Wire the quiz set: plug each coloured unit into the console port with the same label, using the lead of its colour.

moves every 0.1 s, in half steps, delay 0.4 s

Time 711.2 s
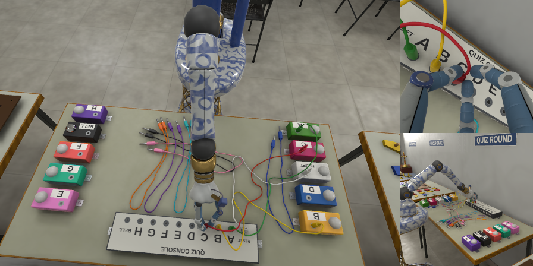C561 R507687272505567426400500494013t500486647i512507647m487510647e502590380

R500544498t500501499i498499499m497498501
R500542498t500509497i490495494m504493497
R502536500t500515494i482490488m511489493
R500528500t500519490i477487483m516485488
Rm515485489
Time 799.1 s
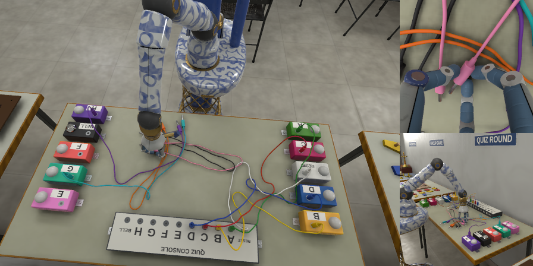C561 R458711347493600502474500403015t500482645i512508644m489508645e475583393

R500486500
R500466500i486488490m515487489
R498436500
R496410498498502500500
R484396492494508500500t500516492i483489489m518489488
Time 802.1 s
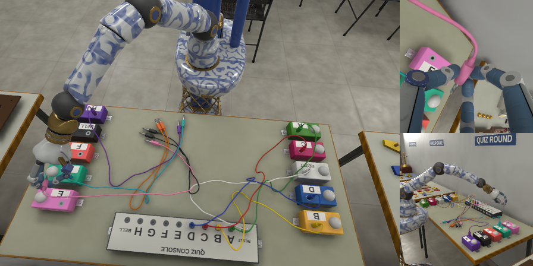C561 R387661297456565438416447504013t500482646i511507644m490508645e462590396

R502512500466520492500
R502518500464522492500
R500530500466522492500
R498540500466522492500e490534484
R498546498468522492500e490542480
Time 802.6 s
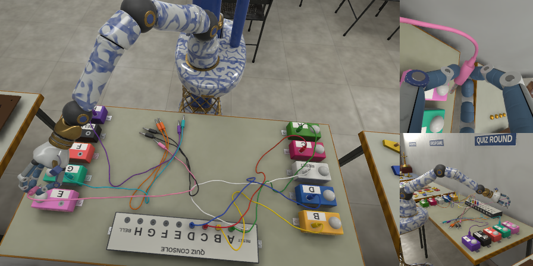C561 R383662294447547429417458535013t500482646i511507644m490508645e458593396

R500550496468522492500i486490491m515485489e490550478
R498550496468524492500
R498550496470526492500
R498546496476524494500
R500542496482518498500i485490490m517489488
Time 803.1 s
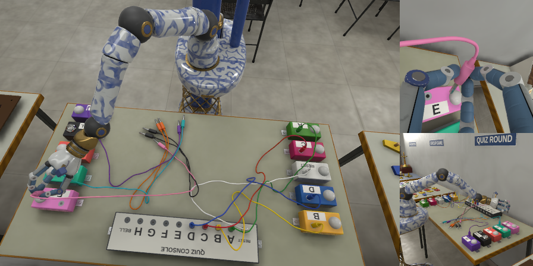C561 R382671294435530430424479561013t500482646i510508644m490508645e456600394

R500530498490510500500
R500518498496504500500
R500508500498502500500
hold
R500500500
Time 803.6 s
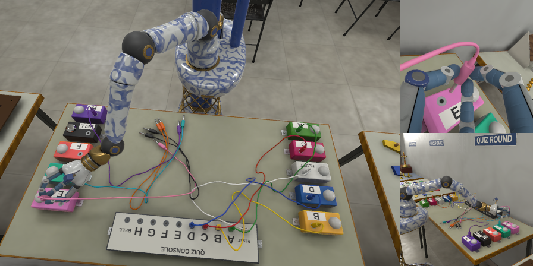C561 R382683293424519438437498577013t500482646i510507644m490508645e455615387

hold
R500500500
R500504500498500498500
R500512502498500496500
R500522502496500494500
R500528502
R500526500498500498500
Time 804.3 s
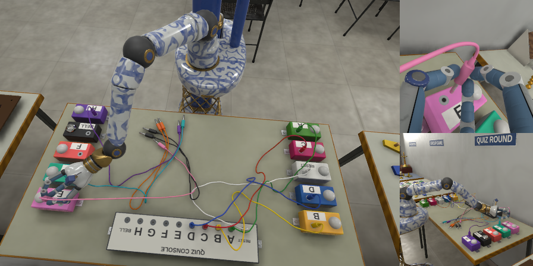C561 R382684293423518439438499578013t500482646i510507644m490508645e455618386

R500520500
R500516500
R500514500
R500512500
hold
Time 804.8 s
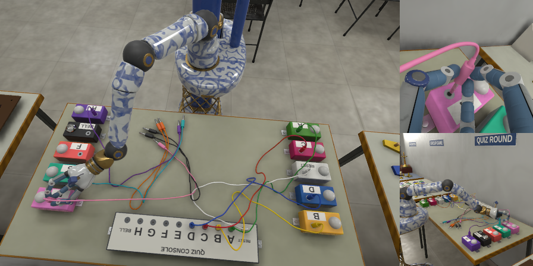C561 R382690293423519439438503578013t500482646i510507644m490508645e454621386

hold
R500500500
R500500500
hold
Rt500520490i481488487m520486485
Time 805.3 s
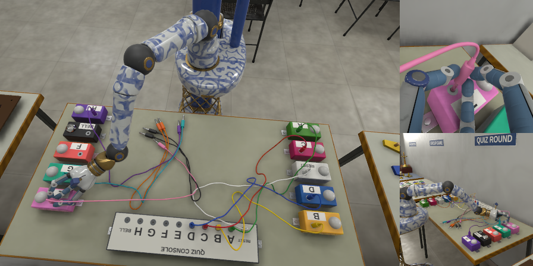C561 R382693293423519439438503578013t500482646i510507644m490508645e454624385

R502498502502500498500t500524486i477485482m524484480
R504498504504500496500i476485481m525483479
R504498504506500490500t500524486
R504502504512500482500m520483482
R502502502516500478500
R502506500518500476500
R500510500518500478500
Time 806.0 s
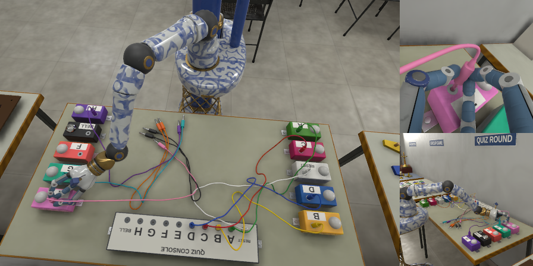C561 R382693293424521439438503578009t500483646i508508643m496508643e454623386

R502514500514500482500
R504514500508500488500
hold
R502506502
hold
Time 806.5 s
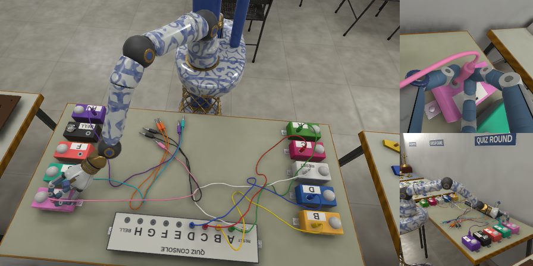C561 R382694294429541443439503579009t500483646i509507643m498508642e455617386

hold
R500500500500500500500
hold
hold
hold
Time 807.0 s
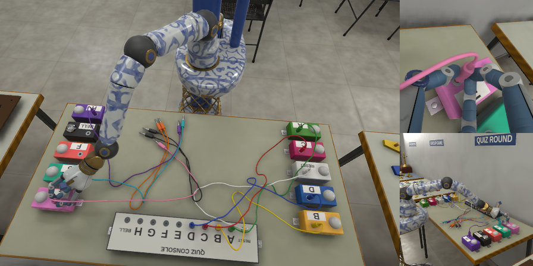C561 R382696293431546445439503579009t500483646i509507643m498507642e456617386

R500500500500500500500
hold
hold
hold
Ri477485482m518485483
R502502502t500521488i480487485m515487486
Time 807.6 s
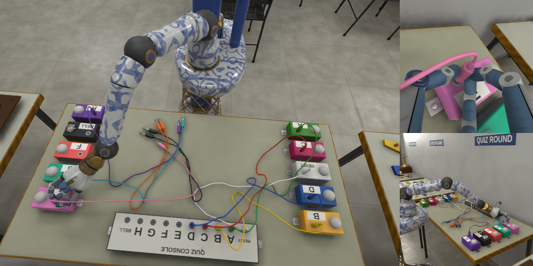C561 R382696293430545445439503579009t500483646i509507643m498508642e456617386

R504506504504500498500t500510495i492494495m502495496
R504506504504498496500t500498500i506502502m488503503
Rt500495501i510504504m483506505
Rt500495501i511504503
Rt500495501i510504503m489502503
Rt500498500i503502501m489502503
Rm488502503
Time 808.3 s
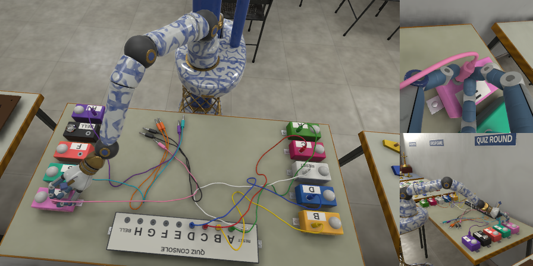C561 R383696294431547445439503579013t500481646i512508644m494508643e456617385

Rt500501500i498499500m487502503
R500502502t500501500i499499499m486503503
R498496502502500498500m486503503
R498486502506500494500m485503503
R498476502510500490500m487504503
R498466500514500486500e512474500
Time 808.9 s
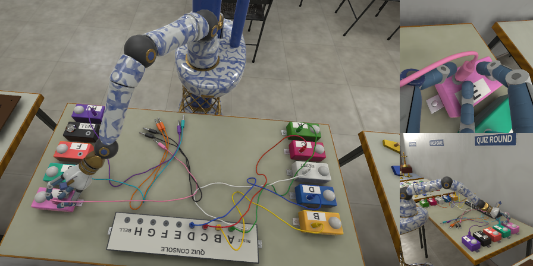C561 R383696294431547445439503579027t500476647i521512647m486510645e456617386

R498460498516498482500m497502501
R498466496516498482500m501500500
R498474496514498484500t500504500i497499500m506499499
R500488494510498490500t500505500i496498500m510497498
R500494494504498496500t500505500m509497498
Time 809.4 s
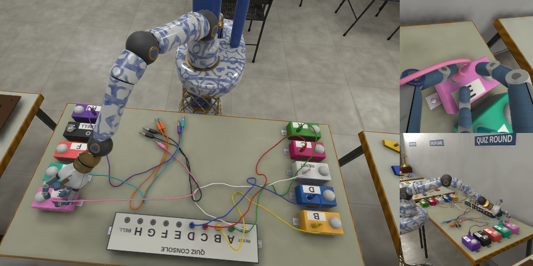C561 R382692294434555449439501579036t500477647i520511646m472513648e459612385

R500500494t500505500i496498500m507497499
Rt500505500i496498500m506498499
Rt500505500i496498500m505498500
R500500498t500505500i496498500m505498500
R498500498t500505500i496497500m504498500
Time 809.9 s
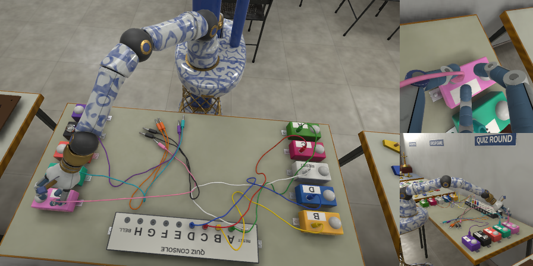C561 R382687293442567454438500578025t500482647i517510646m479512647e453614389

R498502500t500505500i496497500m500499500
R498506500500500498500t500506499i496497500
R500514500t500501499i496498500
R500524500i495497500
R500536500i495497500
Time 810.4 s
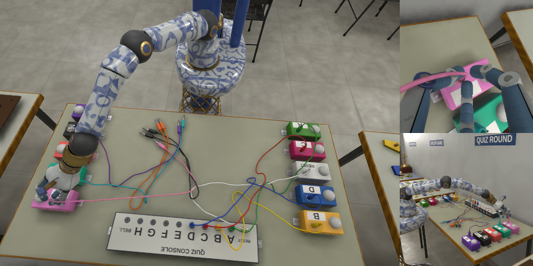C561 R382687292442567454438500578013t500489647i512507647m485510647e453615389

R500542500i494497499
R500544500t500505498i492496496m500495499
R498540498t500512494i484492489m507490495
R500530498t500518490i477488483m514486490
Rt500519490i477487482m515486490
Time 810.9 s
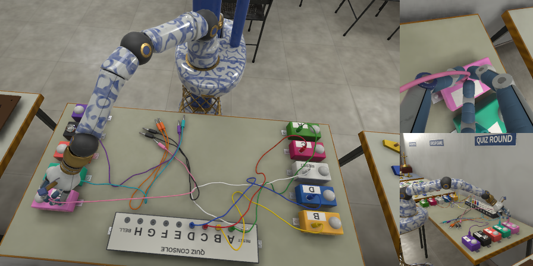C561 R382689292442567453438500578008t500489647i509504648m489511645e453617388

R500524500t500518490
hold
Rm508487493
hold
hold
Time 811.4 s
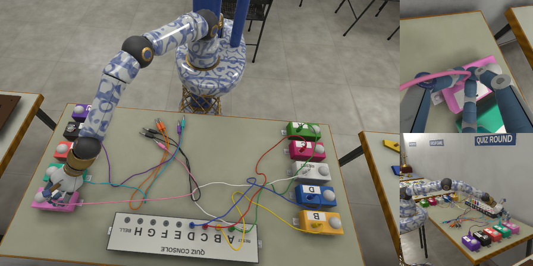C561 R382693292442566453438501578004t500490646i507504647m494511643e453619387

hold
R500520502t500516491i479488484m506490494
R500516502t500507495i489494491m499494498
R500510504t500494500i504503498m488500504
R500504506t500486501i513508500m482504506
R502500508t500486502i514509501m480505507
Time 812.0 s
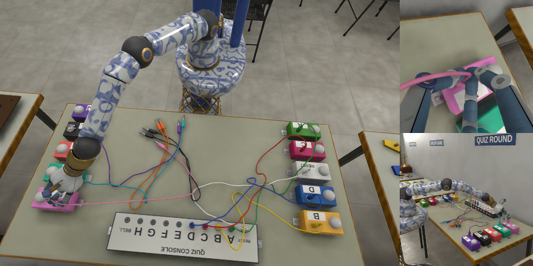C561 R382693292442566453437501578001t500491646i506503647m500509641e453619387

R508498508t500487501i512507501m479504506
R522488516t500492501i505503501m490501502
R540480529m498499500
R559474545504496498500m502499499
R575472559506490494500e546394523
